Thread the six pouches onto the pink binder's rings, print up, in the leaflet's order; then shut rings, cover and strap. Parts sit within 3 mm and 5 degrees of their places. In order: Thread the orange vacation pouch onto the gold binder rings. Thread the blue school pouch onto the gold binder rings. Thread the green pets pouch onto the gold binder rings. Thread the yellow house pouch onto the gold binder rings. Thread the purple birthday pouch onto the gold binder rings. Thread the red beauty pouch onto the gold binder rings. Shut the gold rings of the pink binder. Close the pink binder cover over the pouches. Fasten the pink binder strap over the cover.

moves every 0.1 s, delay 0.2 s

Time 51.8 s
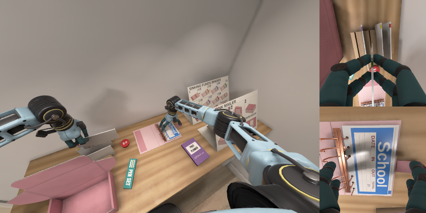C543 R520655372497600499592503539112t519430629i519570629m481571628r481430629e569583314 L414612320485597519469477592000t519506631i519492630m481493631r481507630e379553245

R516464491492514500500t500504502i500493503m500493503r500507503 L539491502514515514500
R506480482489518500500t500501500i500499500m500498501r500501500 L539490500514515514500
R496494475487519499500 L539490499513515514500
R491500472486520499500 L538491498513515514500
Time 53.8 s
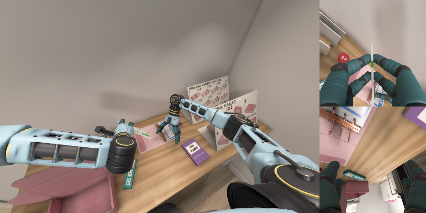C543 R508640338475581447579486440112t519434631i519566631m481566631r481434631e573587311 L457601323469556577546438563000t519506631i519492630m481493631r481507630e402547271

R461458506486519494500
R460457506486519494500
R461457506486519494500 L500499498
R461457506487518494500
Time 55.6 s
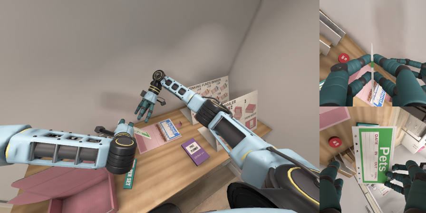C543 R475604344454562437531445423112t519434631i519566631m481566631r481434631e548575318 L457601323469556577546438563000t519506631i519492630m481493631r481507630e402547271

R491514482499498499500
R487519477498497498500
R487520475
R488518478
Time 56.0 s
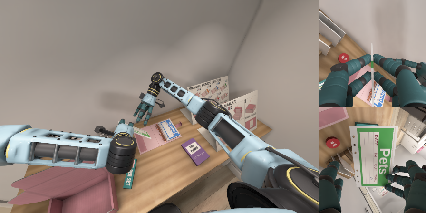C543 R472608340456562435532444424112t519434631i519566631m481566631r481434631e547578318 L457601323469556577546438563000t519506631i519492630m481493631r481507630e402547271

R491515482
R492512485
R494508489
R496505492500500500500
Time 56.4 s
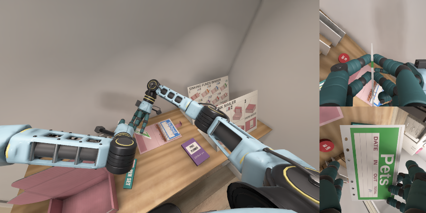C543 R468614333457562434532443425112t519434631i519566631m481566631r481434631e548582316 L457601323469556577546438563000t519506631i519492630m481493631r481507630e402547271

R498503495
hold
hold
hold
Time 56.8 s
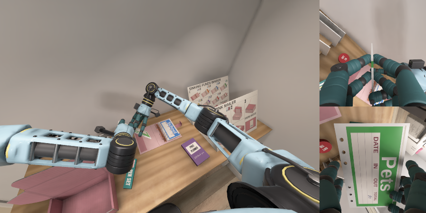C543 R467615332457562434532443425112t519434631i519566631m481566631r481434631e547583316 L457601323469556577546438563000t519506631i519492630m481493631r481507630e402547271

Rt500512500i500489500m500488500r500511500
Rt500504501i500494502m500494502r500506502
Rt500502499i500497499m500498499r500503499
Rt500501500i500498500m500499500r500502500
Rt500508501i500489502m500490502r500511502
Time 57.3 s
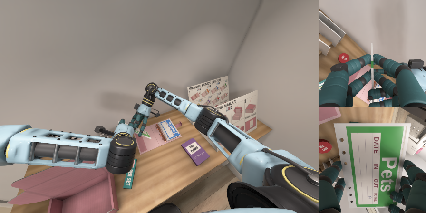C543 R467615332457562434532443425103t519441632i519559631m481560632r481441631e547583316 L457601323469556577546438563000t519506631i519492630m481493631r481507630e402547271

Rt500513502i500480503m500481503r500520503
Rt500514502i500478503m500478503r500522503
Ri500478503
Rr500521503
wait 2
Lt500494498i500509496m500510496r500491496
Lt501500500i500501500m500499500r500499500
L500499499500500501500t500502500i500498500m500498500r500502500
L501498497t500504500i500496500m500496500r500504500
L503494491t499508500i500493500m500494500r500507500
R501498500 L505489484500499500500i500493500m500494500r500507500e505488501
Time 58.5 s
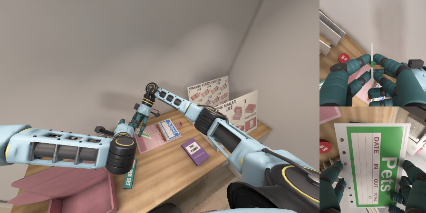C543 R467615332457562434532443425100t519442632i519558632m481558632r481442632e547583316 L457601323469555577546438563003t519508631i519489631m481490631r481509631e403547271

R505492506 L500489482498497497500i500497500m500497500r500504500e499481496
R511484514501501501500 L492492484495494494500i500501500e492484491
R519477523502500501500 L479499491492490490500i500501500
R525475529504499502500 L469506498489488488500i500501500
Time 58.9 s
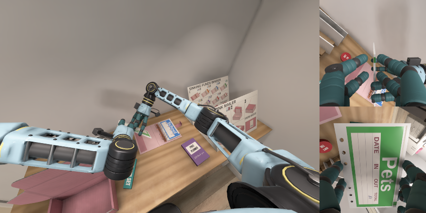C543 R468613334457562435532443425100t519442632i519558632m481558632r481442632e547582316 L457598318468558575543438565015t518515631i519484631m481485631r481515631e403542270

R531488524506495503500 L463511504488486486500
R534505514509491505500 L460513506488486486500
R538523503512486506500 L460513506488485486500
R540534495513483506500 L460512505487485486500
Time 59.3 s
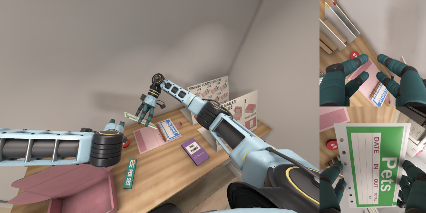C543 R478609342457564437537449423100t519442632i519558632m481558632r481442632e551578318 L446601318468571562524442578014t518515631i519485631m481485631r481515631e393544263

R541540491514481506500 L460512505487485486500
R541542490514480506500 L460513505488486486500
R541543490515480506500 L460513506488486486500
R541543491515480506500 L459513506488486486500
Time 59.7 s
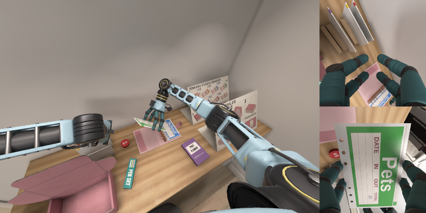C543 R491621340465571439556464425100t519442632i519558632m481558632r481442632e561582316 L433606320471584545501453588014t518515631i519485631m481485631r481515631e385548254

R540542491514481506500 L459513506487485486500
R539540493514481506500 L458513505488485486500
R536535497514480505500 L455514503487485486500
R532529502514480504500 L451514501487486487500
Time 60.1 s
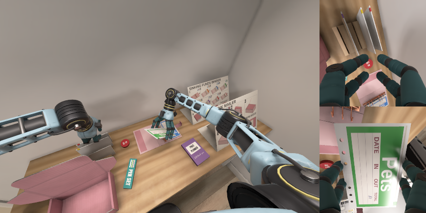C543 R504636338472579445574481435100t519442632i519558632m481558632r481442632e572586312 L420610322480594528479468592014t518515631i519485631m481485631r481515631e381551249

R527521508514480503500 L444515499486487487500
R522514514514480503500 L441517497487487488500
R517505520514480502500 L445522496488489490500
R514500524514479502500 L455529496490491492500
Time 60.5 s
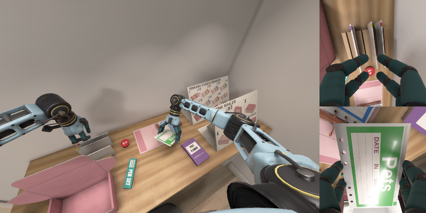C543 R514644340480586453587494452100t519442632i519558632m481558632r481442632e576586310 L402616322492599510461488591014t518515631i519485631m481485631r481515631e379554245

R512496527514479501500 L470538496493494495500
R512495528514479501500 L483544497
R511495529514479501500 L493541498
R511495529514480501500 L498534498
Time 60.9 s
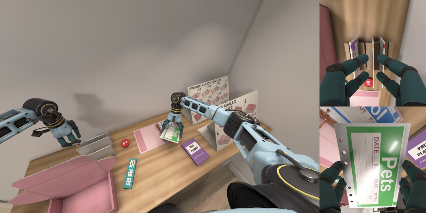C543 R519644349489592463597502474100t519442632i519558632m481558632r481442632e575583312 L390627321500600500453500588014t518515631i519485631m481485631r481515631e380559246

R511495529514480501500 L501520499
R511494529514480501500
R511494528515479502500
R512495528515479501500 L501500499
